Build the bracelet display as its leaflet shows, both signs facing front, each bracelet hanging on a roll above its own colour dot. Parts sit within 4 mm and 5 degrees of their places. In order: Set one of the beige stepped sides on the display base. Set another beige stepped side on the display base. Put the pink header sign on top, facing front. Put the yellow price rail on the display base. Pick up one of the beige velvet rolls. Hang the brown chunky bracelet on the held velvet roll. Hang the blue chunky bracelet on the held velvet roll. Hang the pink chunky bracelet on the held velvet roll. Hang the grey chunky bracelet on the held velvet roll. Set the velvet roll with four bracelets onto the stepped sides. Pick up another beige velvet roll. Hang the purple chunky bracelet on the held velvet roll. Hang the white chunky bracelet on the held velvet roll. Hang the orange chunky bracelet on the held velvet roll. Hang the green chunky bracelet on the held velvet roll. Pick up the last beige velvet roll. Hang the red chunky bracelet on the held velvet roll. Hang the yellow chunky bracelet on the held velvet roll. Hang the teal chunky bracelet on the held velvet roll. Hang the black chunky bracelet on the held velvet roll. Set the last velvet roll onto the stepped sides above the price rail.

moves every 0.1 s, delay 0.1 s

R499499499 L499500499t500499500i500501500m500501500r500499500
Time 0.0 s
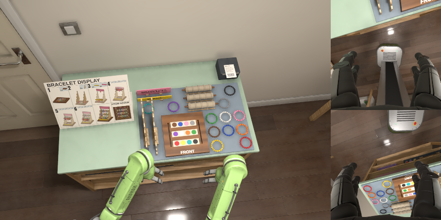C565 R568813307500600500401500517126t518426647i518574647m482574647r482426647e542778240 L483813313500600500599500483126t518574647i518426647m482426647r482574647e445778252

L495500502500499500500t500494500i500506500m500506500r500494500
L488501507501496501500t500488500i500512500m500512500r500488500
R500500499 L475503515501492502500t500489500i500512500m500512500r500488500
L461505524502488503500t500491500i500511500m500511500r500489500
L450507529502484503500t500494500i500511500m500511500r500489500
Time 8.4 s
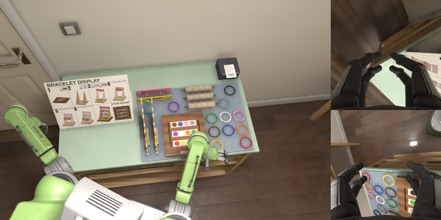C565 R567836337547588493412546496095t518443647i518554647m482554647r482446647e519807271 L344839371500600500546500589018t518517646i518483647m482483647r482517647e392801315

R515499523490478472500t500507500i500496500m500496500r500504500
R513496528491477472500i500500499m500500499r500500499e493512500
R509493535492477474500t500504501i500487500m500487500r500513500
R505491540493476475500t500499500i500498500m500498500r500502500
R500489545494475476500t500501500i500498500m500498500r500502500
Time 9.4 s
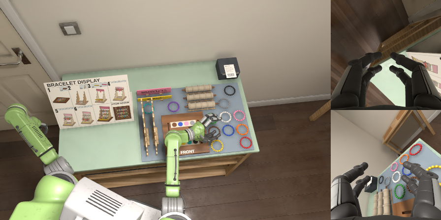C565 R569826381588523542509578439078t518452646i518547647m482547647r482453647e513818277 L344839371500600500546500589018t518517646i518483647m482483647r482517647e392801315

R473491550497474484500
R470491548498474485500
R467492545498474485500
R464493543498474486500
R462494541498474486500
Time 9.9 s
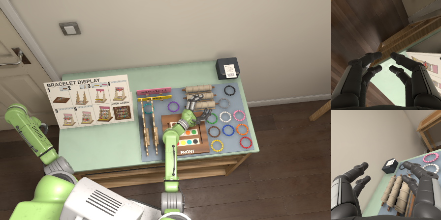C565 R550821411561503579560564452078t518453647i518547647m482547647r482453647e513818284 L344839371500600500546500589018t518517646i518483647m482483647r482517647e392801314

R460496538497474486500
R459499534495473486500
R458502532494473486500
R459505528493473486500
R460508524491473486500
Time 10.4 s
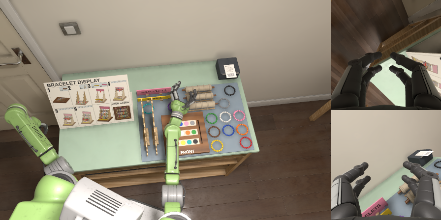C565 R529820429523500597588543479078t518453647i518547647m482547647r482453647e513815290 L344839371500600500546500589018t518517646i518483647m482483647r482517647e392801314

R464512518490473486500
R468516513488474486500
R474521507485476485500e509466525
R481525503483477485500e509481522
R492533497479479484500e510487522
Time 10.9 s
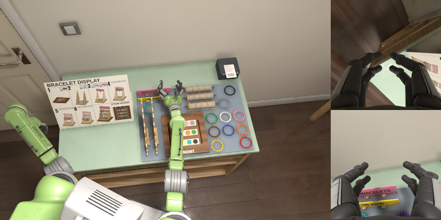C565 R510829438481521596597517516078t518453647i518547647m482547647r482453647e516796302 L344840371500600500546500589018t518517646i518483647m482483647r482517647e392801314

R500532493478482484500
R509533488477484484500
R514530484477486485500
R519525482478489486500
R518519483481491488500
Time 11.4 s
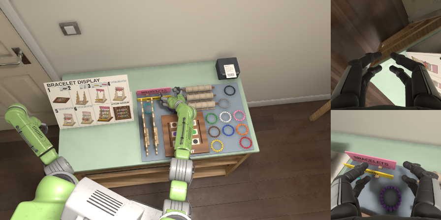C565 R512848432467562571591502541078t518453647i518547647m482547647r482453647e522790312 L344839371500600500546500589018t518517646i518483647m482483647r482517647e391801315

R515512486486494491500
R510507489491497495500
R505503494
R501500497499499499500
R500499498
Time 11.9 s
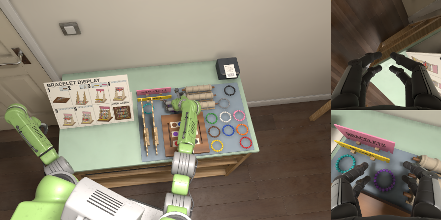C565 R518853427470577555588500548078t518453647i518547647m482547647r482453647e524786318 L344839371500600500546500589018t518517646i518483647m482483647r482517647e391801315

R500499499500500500500
R500499499
R500500498
R498505496
R497512495
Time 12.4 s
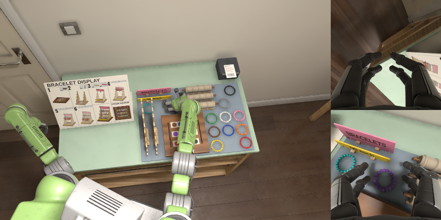C565 R518854427470578555588500548078t518453647i518547647m482547647r482453647e524786318 L344839371500600500546500589018t518517646i518483647m482483647r482517647e391801315

R498516495500499500500
R499518497t500503500i500497500m500497500r500503500
R500515498t500505500i500495500m500495500r500505500
R500510498
R500507497t500504500i500495500m500501500r500505500
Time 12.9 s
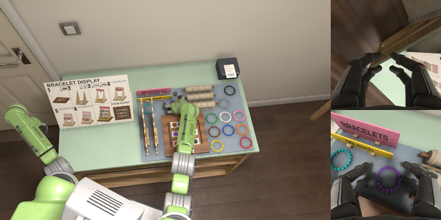C565 R517861426470578555587499549072t518456647i518544647m482546646r482456647e524789318 L344839371500600500546500589018t518517646i518483647m482483647r482517647e391801315

Ri500496500m500495500r500504500
Rt500506499i500490499m500489499r500510499
Rt500509499i500487499m500485499r500514499
Rt500510499i500487499m500483499r500517499
Rt500497501i500505501m500498501r500502501
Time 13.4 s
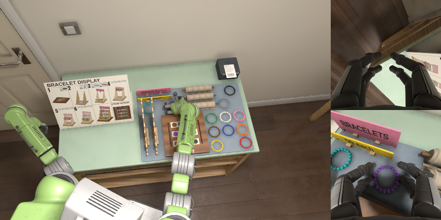C565 R516862426469578555587500549051t518465646i518532646m482541646r482459646e524789319 L344839371500600500546500589018t518517646i518483647m482483647r482517647e391801315

Rt500494501
R500496498e499504498
R500488498m500498500e499505495
R502478497r500503500e500505492
R506472493m500497500e501506490
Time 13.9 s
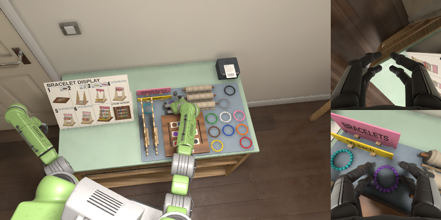C565 R517858426469578555587500549062t518461647i518539647m482541647r482458647e524791316 L344840371500600500546500589018t518517646i518483647m482483647r482517647e391801315

R516471483500498500500m500496500r500504500e507511484
R528473473500497501500e512511479
R539478466500496501500e517508477
R545482463500494501500r500505500
R548489462499493500500m500495499r500505499
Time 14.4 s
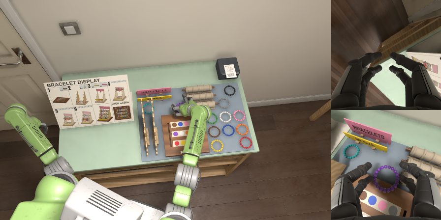C565 R532845412466577553584500554062t518461647i518539647m482541647r482459647e530796304 L344839371500600500546500589018t518517646i518483647m482483647r482517647e391801315

R549494462499492500500
R551499463500492501500r500505499
R552503464500492501500
R553507465500492500500m500494500
R552509466500493500500r500506500
